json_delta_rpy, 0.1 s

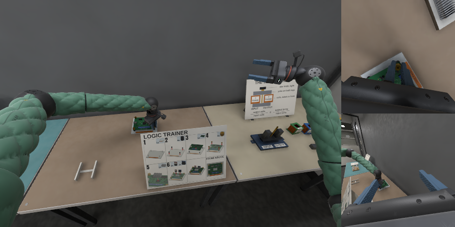R 793 -370 477, 46 89 -7, 87 -43 23, 110. L 797 144 39, 0 0 -100, -80 60 0, 15. Base. Camera 148 1 766, 74 3 -68, 4 -100 0

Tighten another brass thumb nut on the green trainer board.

{"left": {"position": {"x": -0.5, "y": 0.1, "z": 0.0}, "rotation": {"roll": 0.0, "pitch": -0.2, "yaw": -11.7}, "grip": 0.00}}
